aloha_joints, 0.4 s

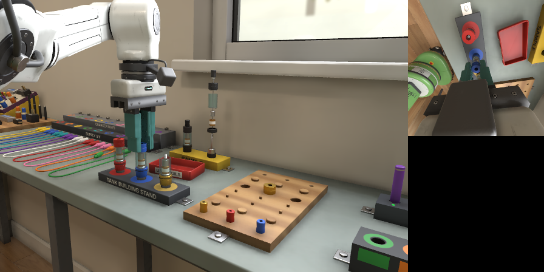R joints -92 40 57 81 -33 -103 -59, 652 398 90, 0 0 -100, 100 5 0, 21. Torso joints 505. Base. Camera 277 -80 246, 74 63 -23, 65 -76 2
[-1.597, 0.691, 0.992, 1.408, -0.575, -1.793, -1.036, 0.22, 0.505, 0.000, 0.000, 0.000]

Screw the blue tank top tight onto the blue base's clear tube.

[-1.649, 0.802, 1.183, 1.381, -0.732, -1.715, -0.218, 0.12, 0.505, 0.000, 0.000, 0.000]
